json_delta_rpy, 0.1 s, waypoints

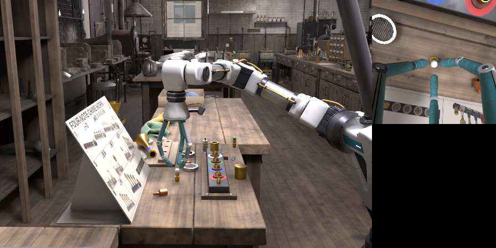R 669 -127 62, 0 0 -100, 39 92 0, 26, tips 0 -19 200, 17 10 200, -17 10 200. Base. Camera 728 1133 471, -7 -97 -22, -100 7 -1

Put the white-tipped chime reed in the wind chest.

{"arm": {"position": {"x": -0.7, "y": 0.3, "z": -24.1}, "rotation": {"roll": -0.2, "pitch": -0.2, "yaw": 0.5}, "thumb": {"thumb_x": 0.0, "thumb_y": -0.4, "thumb_z": 0.0}, "index": {"index_x": 0.6, "index_y": 0.2, "index_z": 0.1}, "middle": {"middle_x": -0.6, "middle_y": 0.2, "middle_z": 0.1}}, "base": {"forward": -0.1, "left": 0.4, "turn_left": 0.0}}
